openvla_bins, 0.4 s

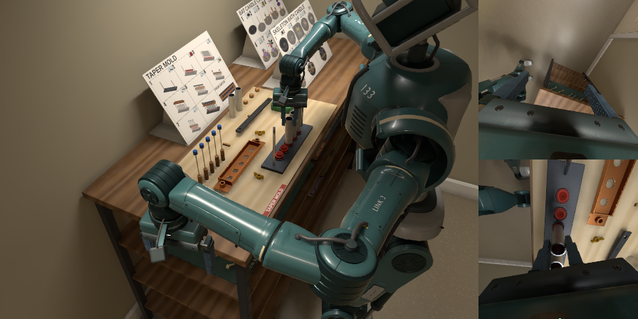R 171 -129 1318, 5 76 64, -99 -5 14, 27. L -113 197 759, 6 76 64, -95 -16 27, 110. Base. Camera 1742, -5 -76 -65

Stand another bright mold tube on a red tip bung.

128 126 126 128 128 128 85 128 128 128 128 128 128 255 128 128 128
